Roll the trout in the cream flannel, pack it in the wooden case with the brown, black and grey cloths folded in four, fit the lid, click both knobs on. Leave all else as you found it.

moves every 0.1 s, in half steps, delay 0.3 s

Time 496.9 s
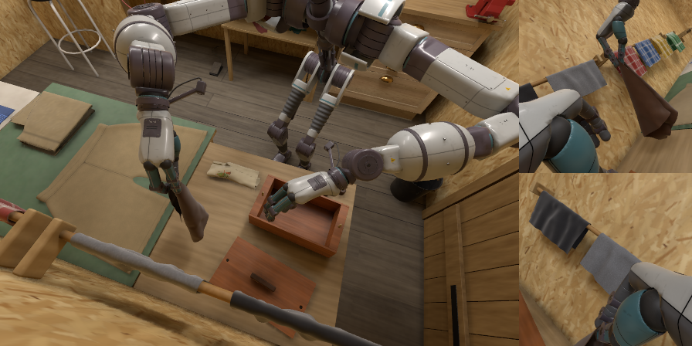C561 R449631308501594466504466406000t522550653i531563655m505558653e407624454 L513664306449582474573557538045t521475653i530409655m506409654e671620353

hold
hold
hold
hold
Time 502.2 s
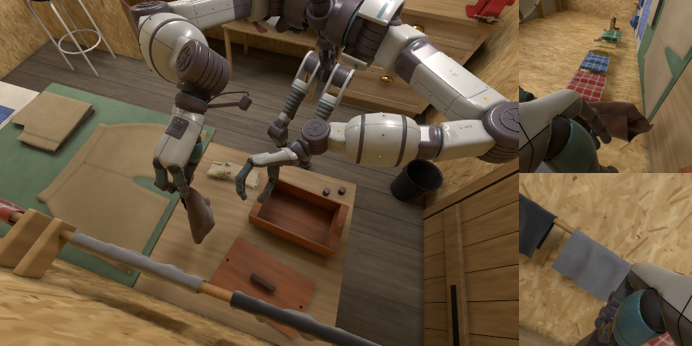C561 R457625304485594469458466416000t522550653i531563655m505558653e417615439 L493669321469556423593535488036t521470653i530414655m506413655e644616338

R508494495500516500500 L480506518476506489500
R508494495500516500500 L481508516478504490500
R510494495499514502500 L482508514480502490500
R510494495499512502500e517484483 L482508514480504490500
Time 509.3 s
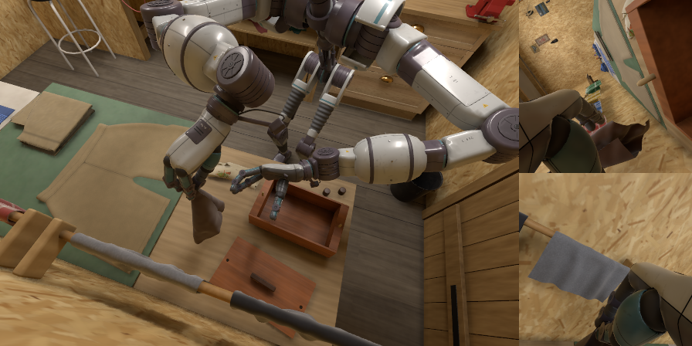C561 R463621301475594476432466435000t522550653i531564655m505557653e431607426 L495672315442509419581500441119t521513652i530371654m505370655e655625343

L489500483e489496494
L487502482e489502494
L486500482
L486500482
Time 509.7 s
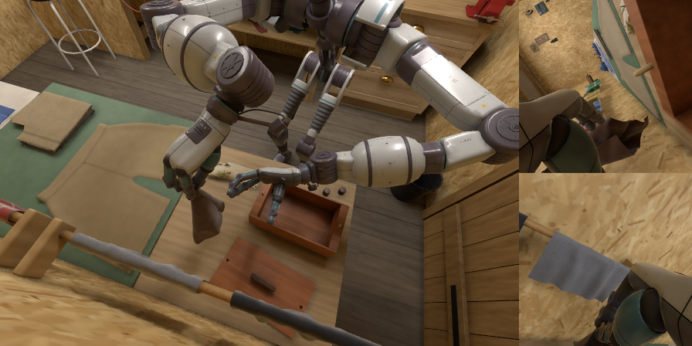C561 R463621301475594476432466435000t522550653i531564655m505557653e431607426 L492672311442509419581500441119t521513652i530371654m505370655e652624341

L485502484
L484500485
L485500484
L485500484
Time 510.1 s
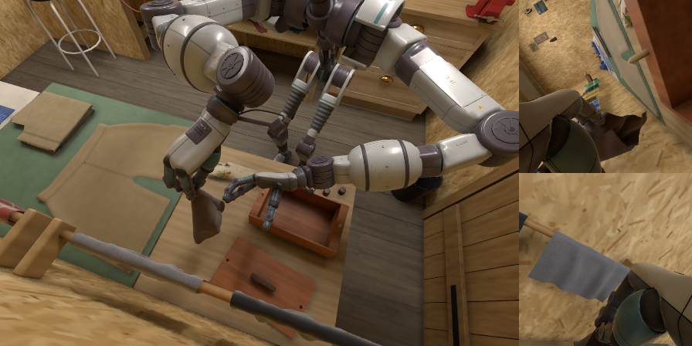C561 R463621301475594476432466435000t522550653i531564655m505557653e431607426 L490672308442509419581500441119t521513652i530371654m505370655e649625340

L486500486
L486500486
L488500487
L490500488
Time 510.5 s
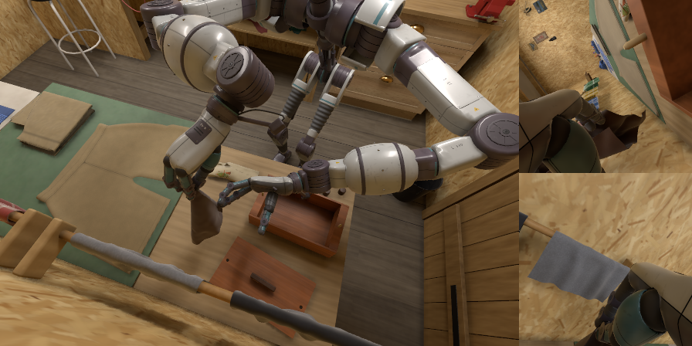C561 R463621301475594476432466435000t522550653i531564655m505557653e431607426 L486672304442509419581500442119t521513652i530371654m505370655e646625338

L492500488
L493500489
hold
hold
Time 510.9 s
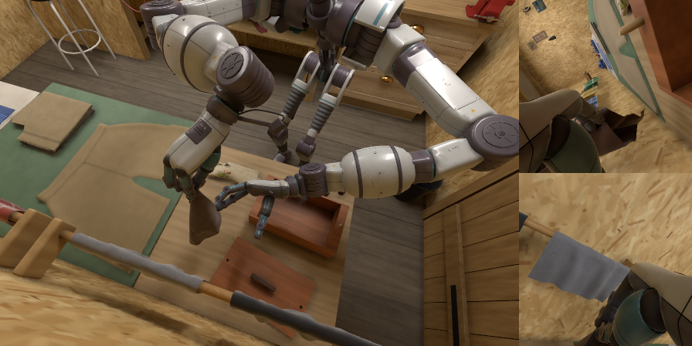C561 R463621301475594476432466435000t522550653i531564655m505557653e431607426 L484672301442509419581500441119t521513652i530371654m505370655e644626337

hold
hold
hold
hold
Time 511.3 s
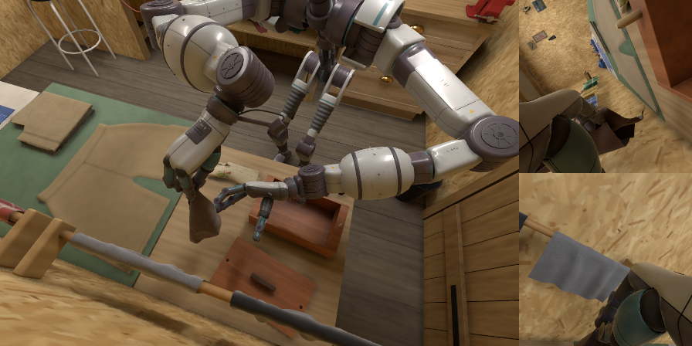C561 R463621301475594476432466435000t522550653i531564655m505557653e431607426 L483672301442509419581500441119t521513652i530371654m505370655e643626337

hold
hold
hold
hold
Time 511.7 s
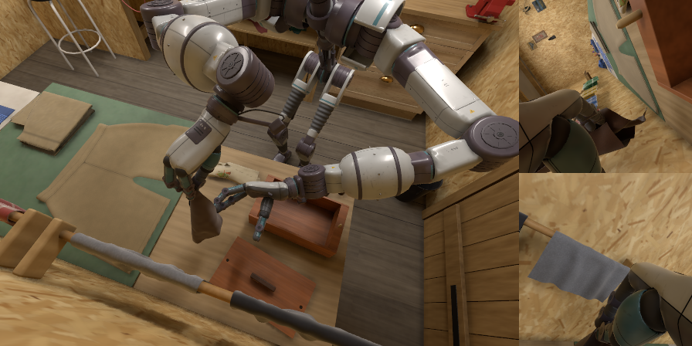C561 R463621301475594476432466435000t522550653i531564655m505557653e431607426 L483672301442509419581500441119t521513652i530371654m505370655e643626337

hold
hold
hold
hold
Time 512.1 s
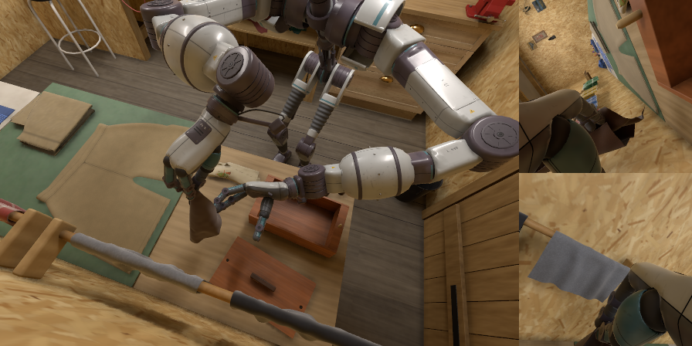C561 R463621301475594476432466435000t522550653i531564655m505557653e431607426 L483672301442509419581500441119t521513652i530371654m505370655e643626337

hold
hold
hold
hold
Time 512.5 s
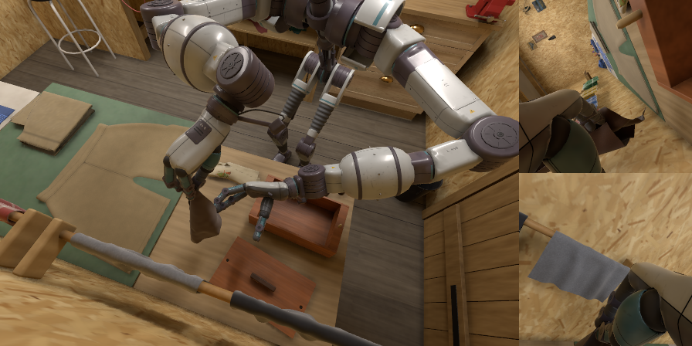C561 R463621301475594476432466435000t522550653i531564655m505557653e431607426 L483672301442509419581500441119t521513652i530371654m505370655e643626337

hold
hold
hold
hold
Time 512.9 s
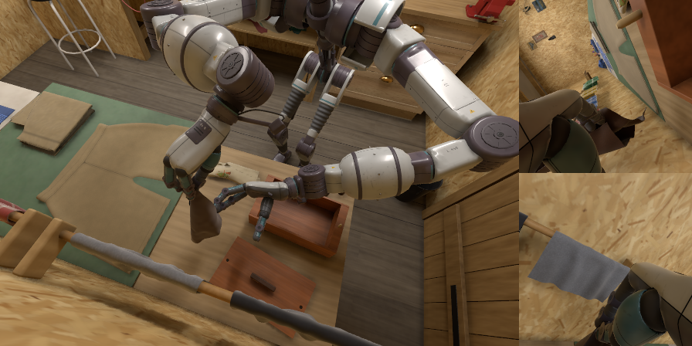C561 R463621301475594476432466435000t522550653i531564655m505557653e431607426 L483672301442509419581500441119t521513652i530371654m505370655e643626337

hold
hold
hold
hold
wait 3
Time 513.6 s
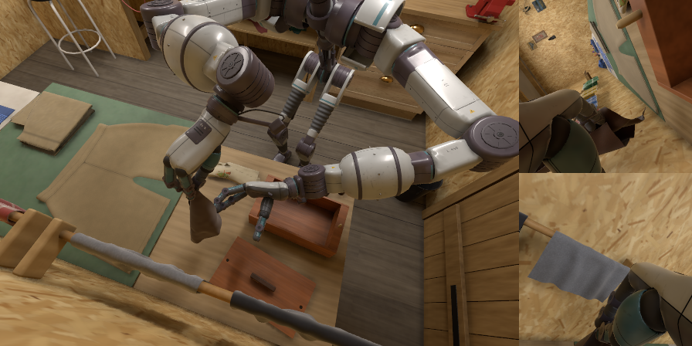C561 R463621301475594476432466435000t522550653i531564655m505557653e431607426 L483672301442509419581500441119t521513652i530371654m505370655e643626337

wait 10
L497500497
L492502493e487492495
L492502488e487492495
L490500486e491500496
L492502486e493504497
L496502483e494506498
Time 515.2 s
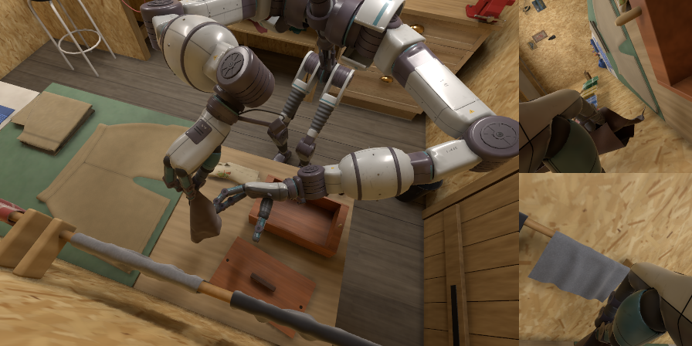C561 R463621301475594476432466435000t522550653i531564655m505557653e431607426 L482672300442509419581500441119t521513652i530370654m505370655e642625336

L498502482e496504499
L500500483e500506500
L501500485e502506501
L502502488e502504501
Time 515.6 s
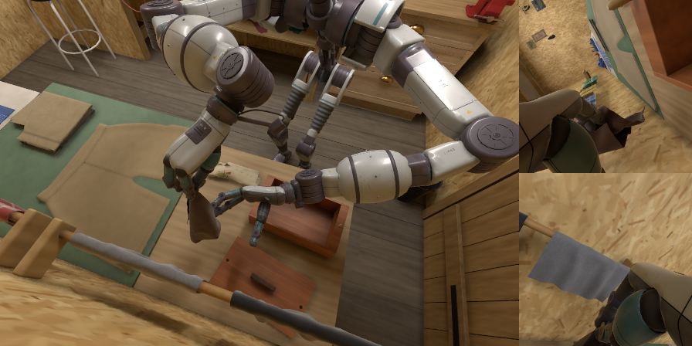C561 R463621301475594476432466435000t522550653i531564655m505557653e431607426 L481673296442509419581500441119t521513652i530371654m505370655e640626336

L500500494e500502500
Le500502500
L500500500
hold
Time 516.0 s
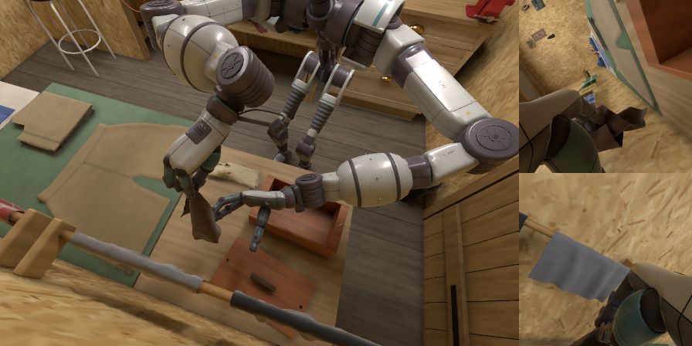C561 R463621301475594476432466435000t522550653i531564655m505557653e431607426 L481673293442509419581500441119t521513652i530371654m505370655e641627336

hold
hold
hold
hold
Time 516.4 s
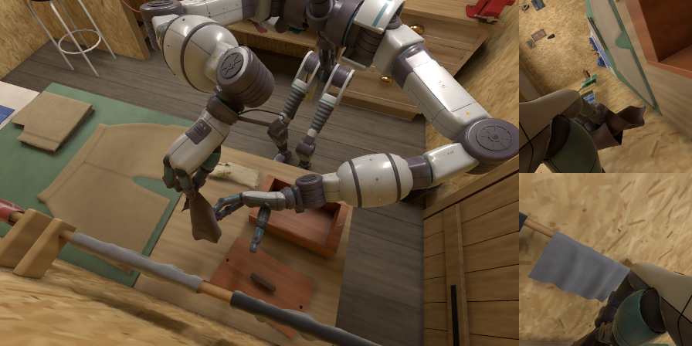C561 R463621301475594476432466435000t522550653i531564655m505557653e431607426 L481673293442509419581500441119t521513652i530371654m505370655e641628336

hold
L500500506
L501500513
L501500520
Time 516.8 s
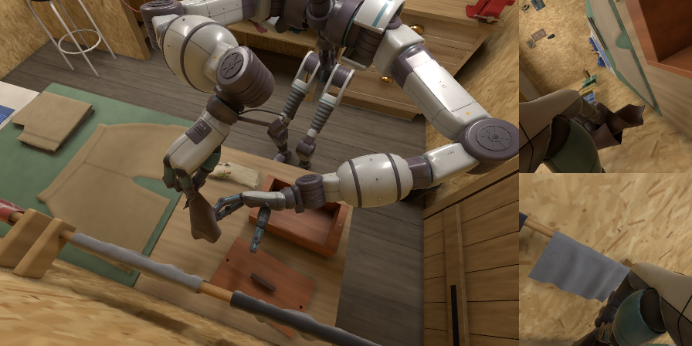C561 R463621301475594476432466435000t522550653i531564655m505557653e431607426 L481673293442509419581500442119t521513652i530371654m505370655e641628336

L499498521
L497498520
L496500522
L495502524
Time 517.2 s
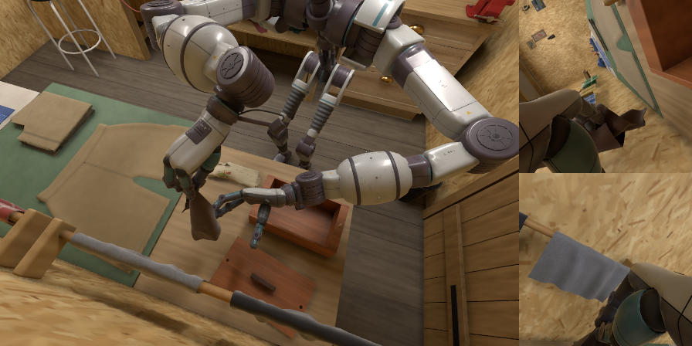C561 R463621301475594476432466435000t522550653i531564655m505557653e431607426 L481673297442509419581500442119t521513652i530371654m505370655e641627336

L494500521
L493500519
L494502515
L497502507
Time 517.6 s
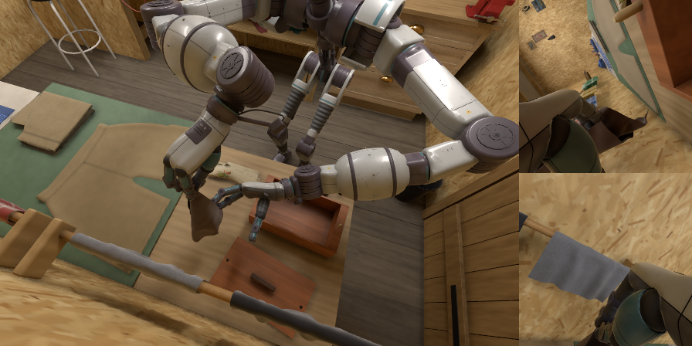C561 R463621301475594476432466435000t522550653i531564655m505557653e431607426 L480673302442509419581501442119t521513652i530371654m505370655e640626336

hold
hold
hold
hold
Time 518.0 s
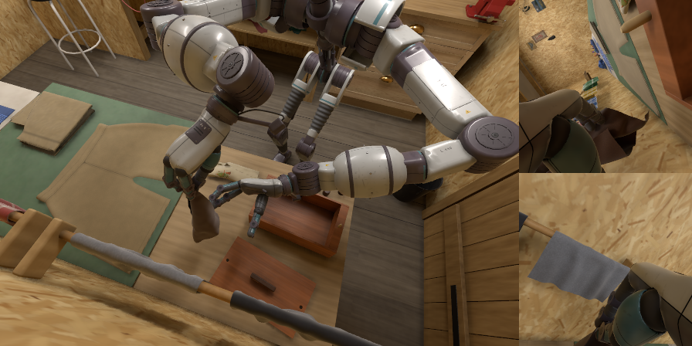C561 R463621301475594476432466435000t522550653i531564655m505557653e431607426 L479673304442509419581500442119t521513652i530371654m505370655e639625335

hold
hold
hold
hold
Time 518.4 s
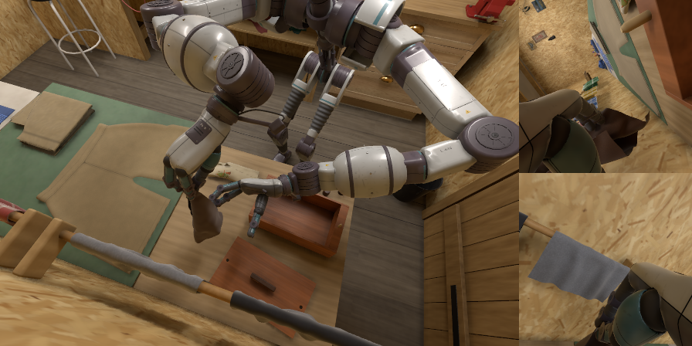C561 R463621301475594476432466435000t522550653i531564655m505557653e431607426 L479673304442509419581500441119t521513652i530371654m505370655e639625335

hold
hold
hold
hold
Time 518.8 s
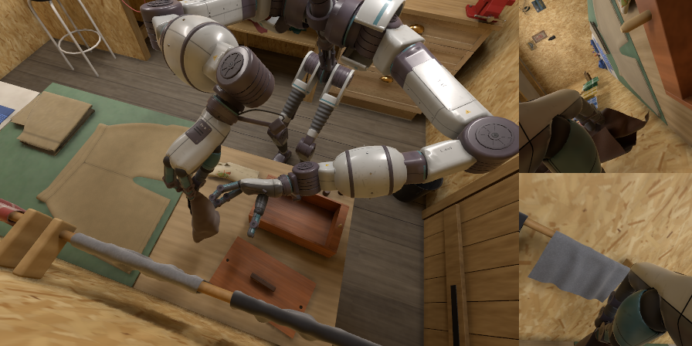C561 R463621301475594476432466435000t522550653i531564655m505557653e431607426 L479673304442509419581500441119t521513652i530371654m505370655e639625335

hold
hold
hold
hold
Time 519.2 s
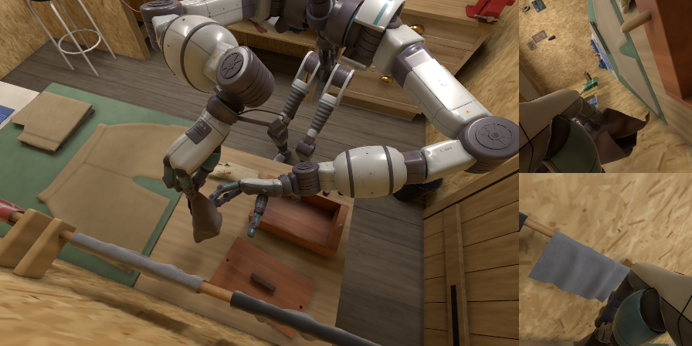C561 R463621301475594476432466435000t522550653i531564655m505557653e431607426 L479673304442509419581500441119t521513652i530371654m505370655e639625335

hold
hold
hold
hold
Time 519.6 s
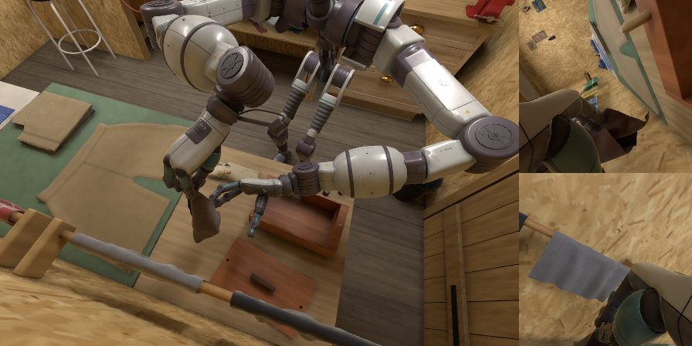C561 R463621301475594476432466435000t522550653i531564655m505557653e431607426 L479673304442509419581500441119t521513652i530370654m505370655e639625335

hold
hold
hold
hold
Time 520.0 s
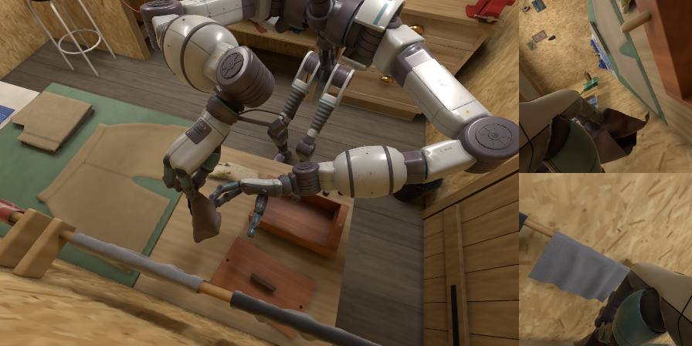C561 R463621301475594476432466435000t522550653i531564655m505557653e431607426 L479673304442509419581500441119t521513652i530371654m505370655e639625335

hold
hold
hold
hold
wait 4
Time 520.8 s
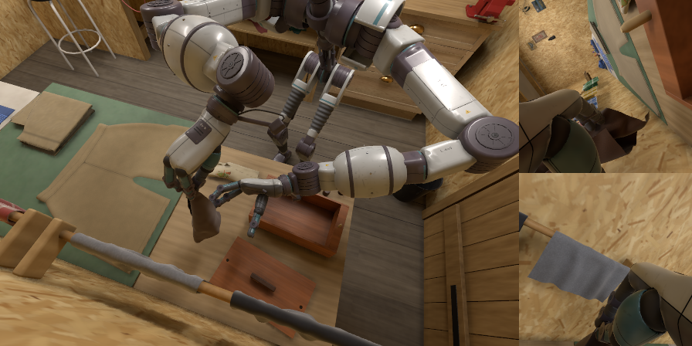C561 R463621301475594476432466435000t522550653i531564655m505557653e431607426 L479673304442509419581500441119t521513652i530371654m505370655e639625335

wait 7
R500494500 L512498513497500501500
R500488500 L527494525
R502482501 L534492530495500502500e532496512
R502478501 L532488527494500504500
R500470500 L527486519491498507500
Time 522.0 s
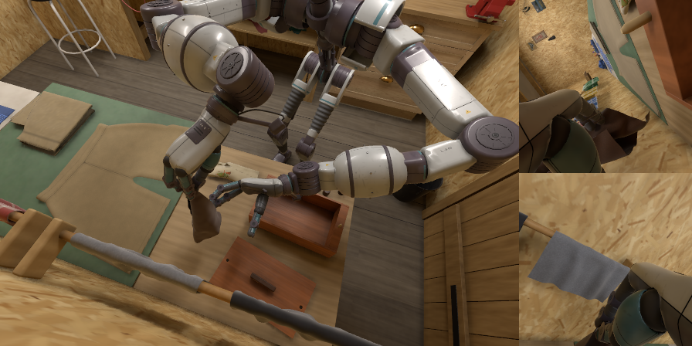C561 R463620301475594476432466435000t522550653i531564655m505558653e431607425 L482672306442508419581500442119t521513652i530370654m505370655e642625337

R498462499 L521486508488498508500
R500450500 L516480502483498511500
R500442500e510462502 L517474500480498514500
R502432501 L515470499479498516500
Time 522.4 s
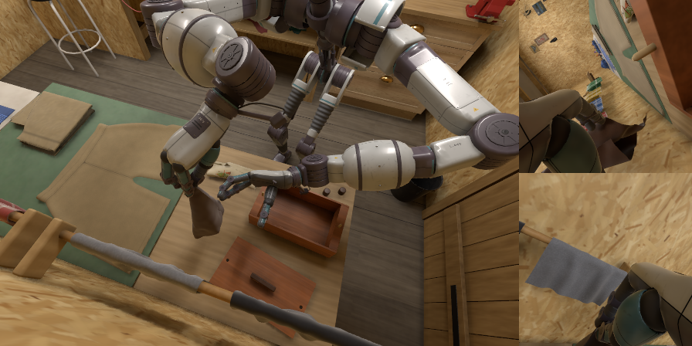C561 R463615301475594476432466435000t522550653i531564655m505558653e432604425 L488670311442501418582500442119t521513652i530370654m505370655e648627339

R502426501 L513466499479498516500
R500432500 L510468497477498515500
R498438499 L505470498477498515500e496508499
R498448499 L500476494477498515500e485508494
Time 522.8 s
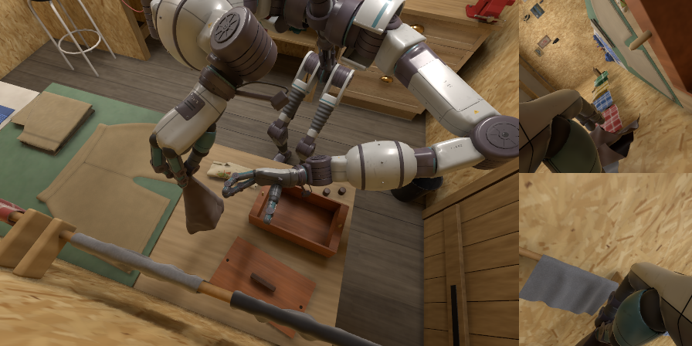C561 R463599301475594476432466435000t522550653i531564655m505558653e435596425 L492662311444482419583500444119t521513652i530370654m505370655e651630341

R500454500 L496478488479498516500
R500462500e509474504 L492482482480498514500
R500466500 L490484477481498512500
R500470500 L488486474483498511500
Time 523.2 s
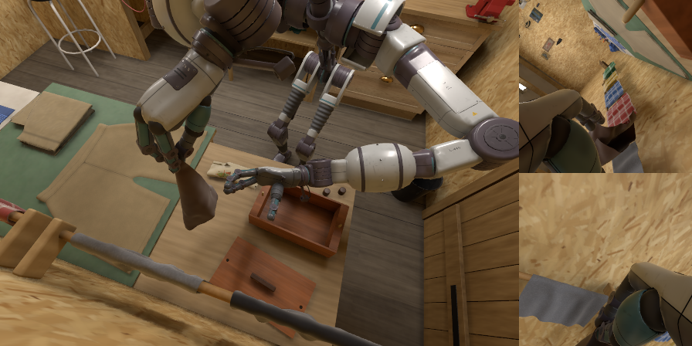C561 R463588301475594476432466435000t522550653i531564655m505558653e439589424 L492656310448465422583500445119t521513652i530370654m505370655e650632340

R500476500 L490488470486498510500
R500480500 L487490472486498510500
R500484500 L490492477486500508500
L494496487
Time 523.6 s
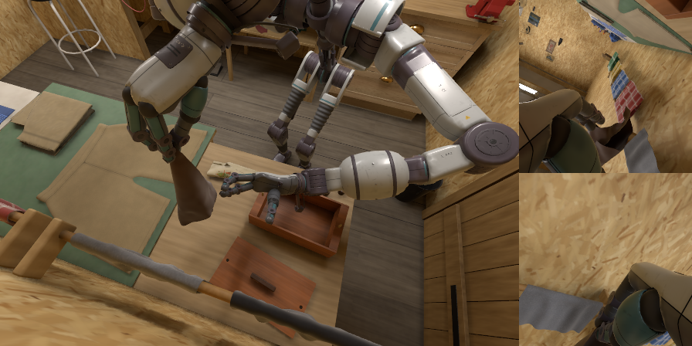C561 R463581301475594476432466435000t522550653i531564655m505558653e441585424 L490651304453449428584500446119t521513652i530370654m505370655e645634338

R500498500
hold
hold
hold
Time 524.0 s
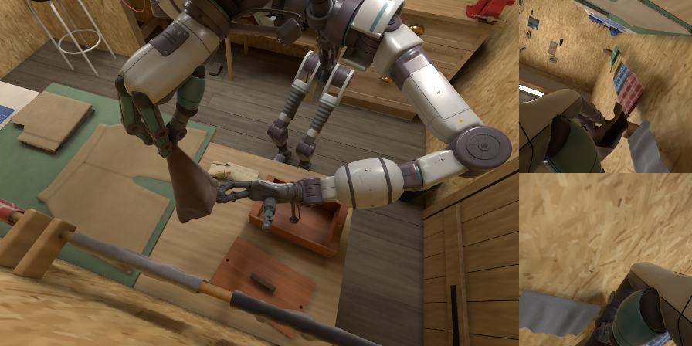C561 R463579301475594476432466435000t522550653i531564655m505558653e441584424 L489650301455443431584500446119t521513652i530370654m505370655e642635337

hold
hold
hold
hold
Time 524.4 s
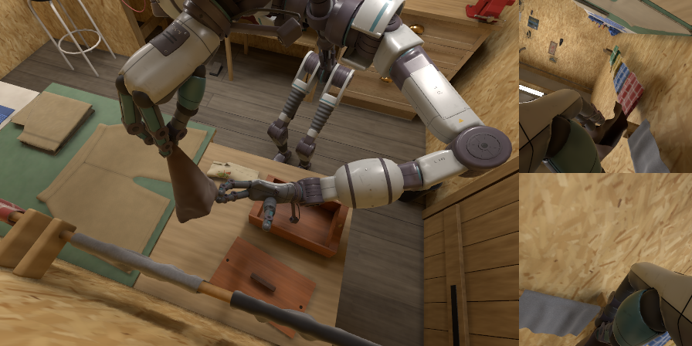C561 R463579301475594476432466435000t522550653i531564655m505558653e441584424 L489650301455443431584500446119t521513652i530370654m505370655e642635337

hold
hold
hold
hold
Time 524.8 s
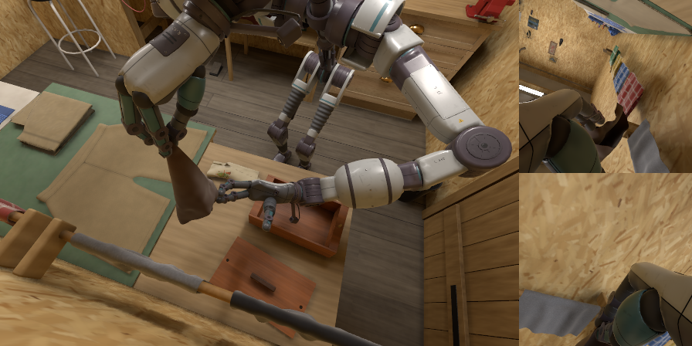C561 R463579301475594476432466435000t522550653i531564655m505558653e441584424 L489650301455443431584500446119t521513652i530370654m505370655e642635337

hold
hold
hold
hold
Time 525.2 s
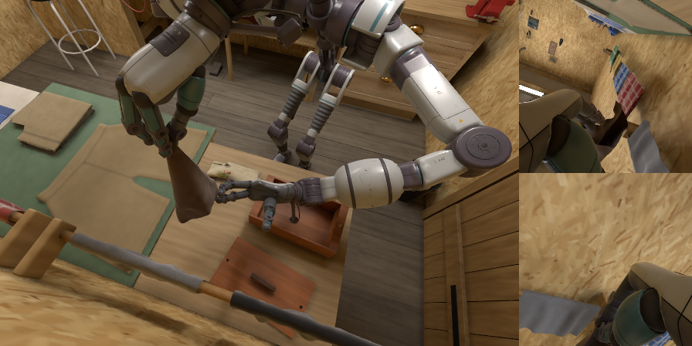C561 R463579301475594476432466435000t522550653i531564655m505558653e441584424 L489650301455443431584500446119t521513652i530370654m505370655e642635337

hold
hold
hold
hold
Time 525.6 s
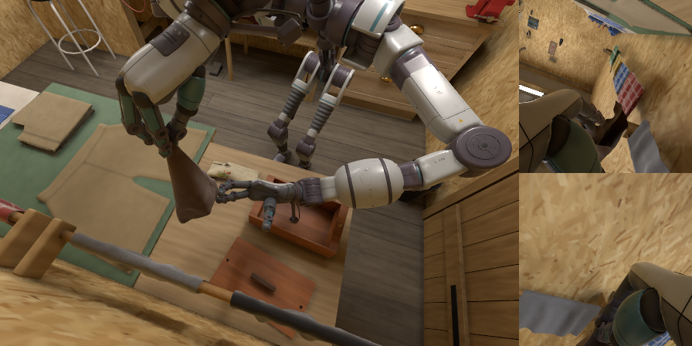C561 R463579301475594476432466435000t522550653i531564655m505558653e441584424 L489650301455443431584500446119t521513652i530370654m505370655e642635337

hold
hold
hold
hold
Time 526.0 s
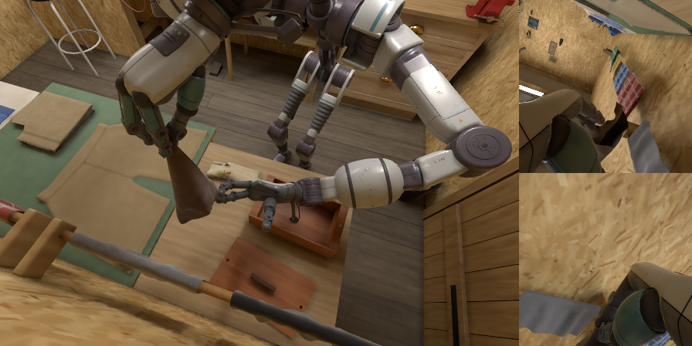C561 R463579301475594476432466435000t522550653i531564655m505558653e441584424 L489650301455443431584500446119t521513652i530370654m505370655e642635337

hold
hold
hold
hold
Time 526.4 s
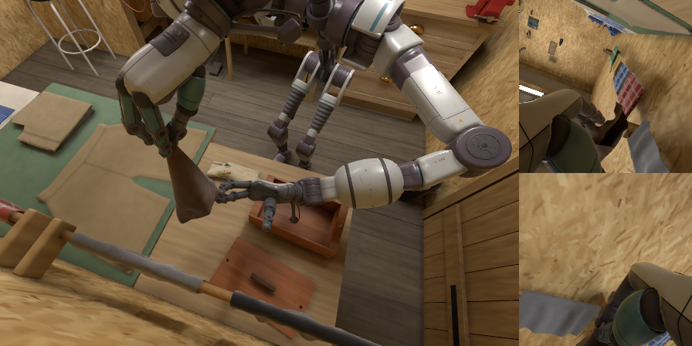C561 R463579301475594476432466435000t522550653i531564655m505558653e441584424 L489650301455443431584500446119t521513652i530370654m505370655e642635337

hold
hold
hold
hold
